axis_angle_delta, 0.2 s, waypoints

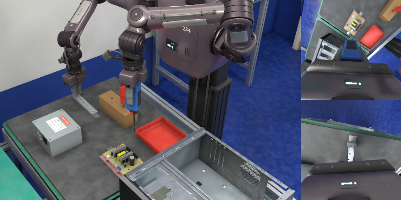R 338 -436 33, 0 0 -100, -99 -13 0, 17. L 469 81 358, 0 0 -100, -93 -38 0, 42. Base. Camera 1230 871 1183, -58 -54 -61, -69 72 2

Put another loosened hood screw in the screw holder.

right position: -0.1 0.0 0.3; rotation: -0.94 0.21 -0.26 0.1
left position: -0.1 0.0 0.2; rotation: -0.23 -0.97 0.06 0.1; gripper: 3.2
base: 0.0 0.0 0.0
